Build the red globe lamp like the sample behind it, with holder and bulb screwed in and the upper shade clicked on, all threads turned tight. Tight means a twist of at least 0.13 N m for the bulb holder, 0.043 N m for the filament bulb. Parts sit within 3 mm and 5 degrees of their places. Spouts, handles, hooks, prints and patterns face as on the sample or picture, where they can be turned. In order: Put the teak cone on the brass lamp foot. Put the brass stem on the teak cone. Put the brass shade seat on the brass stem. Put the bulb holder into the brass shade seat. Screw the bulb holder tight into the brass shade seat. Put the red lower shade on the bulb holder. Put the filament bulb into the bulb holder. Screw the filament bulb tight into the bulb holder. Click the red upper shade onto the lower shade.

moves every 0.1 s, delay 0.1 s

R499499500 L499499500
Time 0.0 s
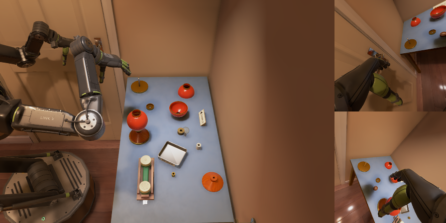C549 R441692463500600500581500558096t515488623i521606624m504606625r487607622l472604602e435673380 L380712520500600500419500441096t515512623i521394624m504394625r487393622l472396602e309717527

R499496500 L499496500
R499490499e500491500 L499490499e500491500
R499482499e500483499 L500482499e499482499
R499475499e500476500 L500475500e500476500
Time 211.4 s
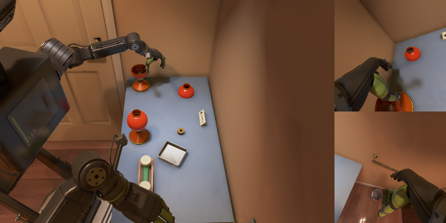C549 R487670306500600500596500472096t515488623i521606624m504606625r487607622l472604602e419652259 L486728521499600500417499444076t515499624i524408626m506408625r490460566l478460559e389688491

L549522494500497499500
L549523493501497499500
L550523493501497499500l501501500
L548520493501497499500
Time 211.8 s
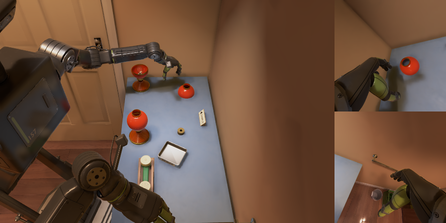C549 R487670306500600500596500472096t515488623i521606624m504606625r487607622l472604602e418652259 L508739518499600500420499440075t515499624i524408626m506408625r490460566l478460559e410690490

L542517492
L533514493500499499500
L521512495500499499500
L510508496
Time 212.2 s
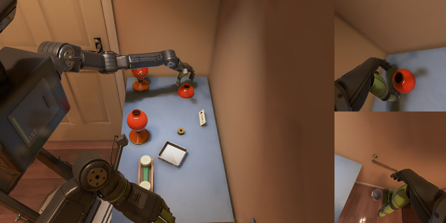C549 R488670306500600500596500472096t515488623i521606624m504606625r487607622l472604602e418652259 L525746516499600500422499437075t515499624i524408626m506408625r490460566l479461559e430691484

hold
L499500499
hold
L499499499
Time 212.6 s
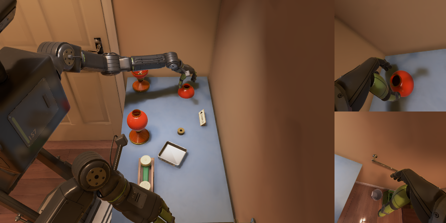C549 R487670306500600500596500472096t515488623i521606624m504606625r487607622l472604602e418652259 L527748515500600500422500437075t515499624i524408626m506408625r490460566l479461559e433692482

L499499499t500493500i500504500m500505500
L499501499
L499503499i500504500m500505500
L500503499t500494500i500505500m500505500
L500503499t500495500m500505500
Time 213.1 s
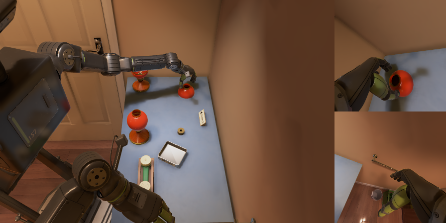C549 R487670306500600500596500472096t515488623i521606624m504606625r487607622l472604602e418652259 L527749515500600500422500437065t515492624i524412626m506412625r490460566l479461559e433692481

L499503499t500495500i500505500m500505500
L499503499t500496500i500505500m500505500
L499502499t499496500i500505500m500505500
L499502499t499496500i500505500m500505500
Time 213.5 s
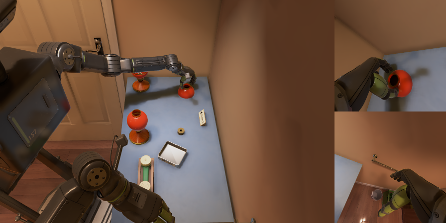C549 R487670306500600500596500472096t515488623i521606624m504606625r487607622l472604602e418652259 L527751515500600500422500437054t516487624i524418626m506418625r490460566l479461559e434692480

L499503500t500496500i500505500m500505500
L499502500t500496500i500505500m500505500
Lt500496500i500505500m500505500
Li500506500m500505500
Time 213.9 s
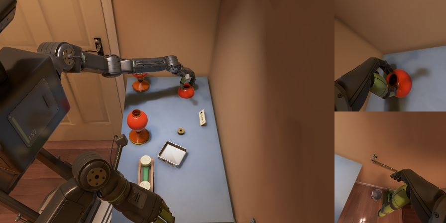C549 R487670306500600500596500472096t515488623i521606624m504606625r487607622l472604602e418652259 L527753515500600500422500437043t515483624i524424626m506424625r490460566l479461559e435693480

Lt500501500i500506500m500505500
Lt500502500i500506500m500501500
Lt501492499i499503499m500504499
Lt502479496i499506498m500508497r500500497l500499498
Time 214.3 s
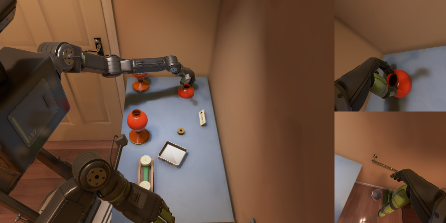C549 R487670306500600500596500472096t515488623i521606624m504606625r487607622l472604602e418652259 L527753515500600500422500437039t515483624i524430626m506429626r490460566l479461559e435693480

Lt502474494i499508497m500510496l501500497
Lt501479495i499508498r500500497
L498497500t501479495i499510498m500511496r500500497l501500498
L498493499m500512496r500500497l500500498
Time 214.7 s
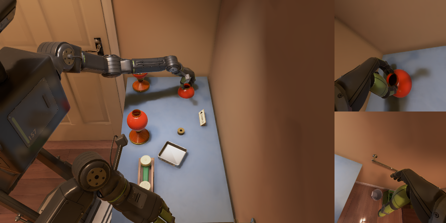C549 R487670306500600500596500472096t515488623i521606624m504606625r487607622l472604602e418652259 L527753515500600500422500437036t515480624i524430625m506428625r490460563l479461557e434693480

L496486500t502479495l500500498
L488480503t502478495r500500497l500500498
L477474506i498511497l500499498
L466468507t502476494i498512497m500513496r500499497l500499498
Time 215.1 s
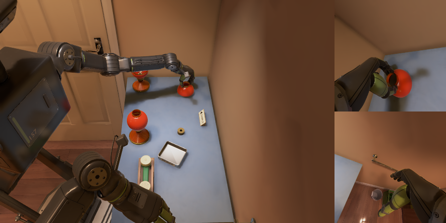C549 R488670306500600500596500472096t515488623i521606624m504606625r487607622l472604602e418652259 L525748516500600500422500437035t515480624i524430625m506428625r490460560l479461554e431692482

L460463508t503473493i498513497m500514495l500499498
L458461508t503472492i498514496m500515495
L459460507r499499498l500499499
L459459505m499515495
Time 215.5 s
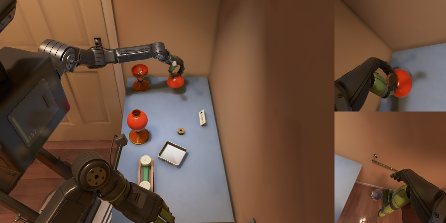C549 R487670306500600500596500472096t515488623i521606624m504606625r487607622l472604602e418652259 L509734519500600500422501437035t515479624i524430625m506429625r491459558l479460552e414689491

L458459504
L456462504
L452467505r500498499l500499499e464496499
L448476507e461499494
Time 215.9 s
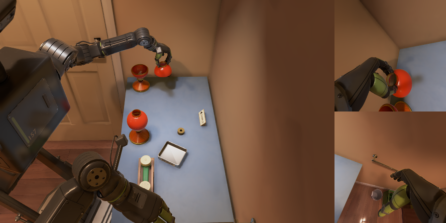C549 R487670306500600500596500472096t515488623i521606624m504606625r487607622l472604602e418652259 L491717521501600500422501437035t515479624i523430625m506429625r490459556l478459551e398686493

L447486508e460503489
L450496508e461505485
L459503507500499501500
L474508505
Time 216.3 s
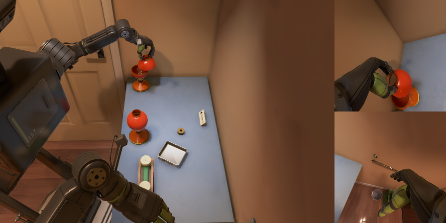C549 R487670306500600500596500472096t515488623i521606624m504606625r487607622l472604602e418652259 L469711525501600500422501437035t515479624i523430625m506429625r490457556l478458550e381687489

L487512502
L496514500
L499512500
L500506500
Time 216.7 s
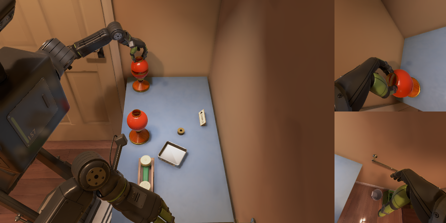C549 R487670306500600500596500472096t515488623i521606624m504606625r487607622l472604602e419652259 L462716526500600500422500437035t515479624i523430625m506429625r490457556l478458550e375689485

hold
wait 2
L499498499
L499499499
L498500500503500500500
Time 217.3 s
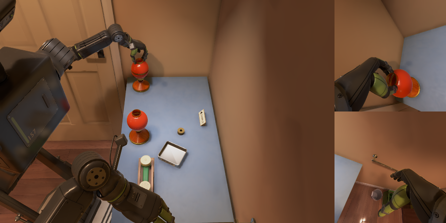C549 R487670306500600500596500472096t515488623i521606624m504606625r487607622l472604602e419652259 L462718526500600500422500437035t515479624i523430625m506429625r490457556l478458550e375690484

L497501500504500500500
L498501500
L499501500
L500501500
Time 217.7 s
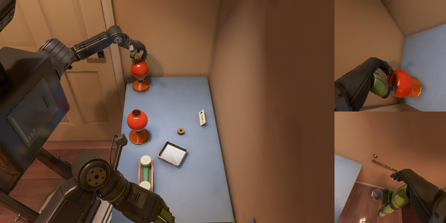C549 R487670306500600500596500472096t515488623i521606624m504606625r487607622l472604602e419652259 L462719527499600504423502437035t515479624i523430625m506429625r490457556l478458550e374690483

L499501499
L499501499
L499501499
L500502499
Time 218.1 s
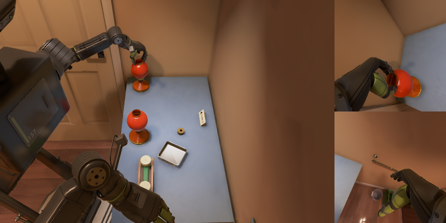C549 R487670306500600500596500472096t515488623i521606624m504606625r487607622l472604602e419652259 L462720527499600504423502437035t515479624i523430625m506429625r490457556l478458550e374690483

L500502499
L499502499
L499502499
hold
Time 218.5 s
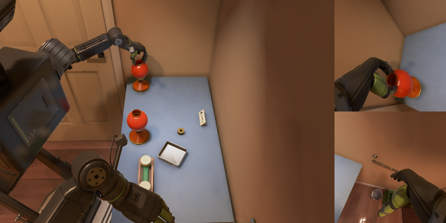C549 R487670306500600500596500472096t515488623i521606624m504606625r487607622l472604602e419652259 L462721527500600504423502437035t515479624i523430625m506429625r490457556l478458550e374691482

L499498499t502472492i499513497
hold
L500499500
hold
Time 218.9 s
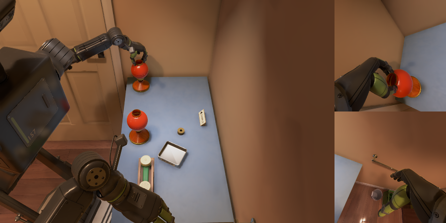C549 R487670306500600500596500472096t515488623i521606624m504606625r487607622l472604602e419652259 L462721527500600504423502437035t515479624i524430625m506429625r490457556l478458550e374691482

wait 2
L499500499
L499502499
L499504499
L499506499500500501500
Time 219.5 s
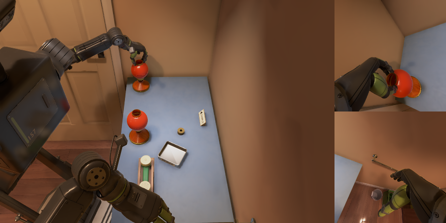C549 R487670306500600500596500472096t515488623i521606624m504606625r487607622l472604602e419652259 L462721527500600504423502437035t515479624i524430625m506429625r490457556l478458550e374691482

L499508499
L499511500
L499513500
L498515499
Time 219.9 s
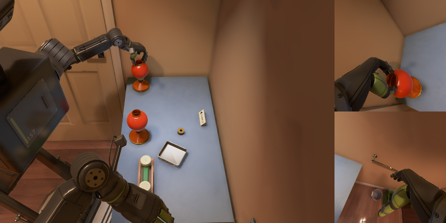C549 R487670306500600500596500472096t515488623i521606624m504606625r487607622l472604602e419652259 L462722527500600505422503437035t514480624i524430625m506429625r490457556l478458550e374691482

L498516500
L498518500
L498520500
L498522500
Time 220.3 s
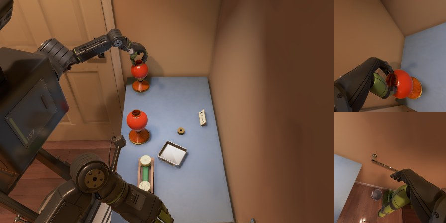C549 R487670305500600500596500472096t515488623i521606624m504606625r487607622l472604602e419652259 L462722527501600506422504437035t514480624i524431625m505430624r490457556l478458550e374692482

L498524500
L502501502500500500500
hold
L502503502i498513496m500513496
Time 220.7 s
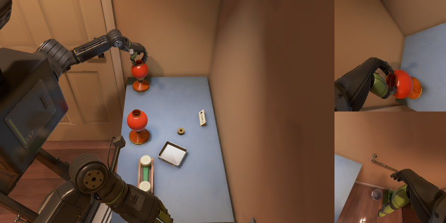C549 R487670305500600500596500472096t515488623i521606624m504606625r487607622l472604602e419652259 L462722527501600507422505437035t514480624i524431625m505430624r490457556l478458550e374692482

hold
hold
hold
L500504501t502482496i499508498m500508497
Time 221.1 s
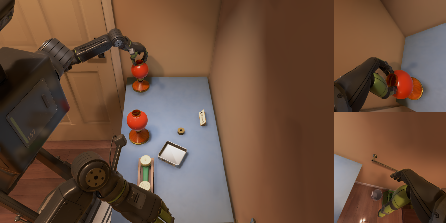C549 R487670306500600500596500472096t515488623i521606624m504606625r487607622l472604602e419652259 L463722527501600507422505437035t514481624i524431625m505430625r490457556l478458550e374692482

Lt500497500i500501500m500501500
Lt500502500i500498500m500498500
L500502500t500503500i500496500m500496500
L500497500t501506500i500490500m500491500r500501501l500501501
L500490500500501500500t501518499i500479500m500480500r500501502l501503503
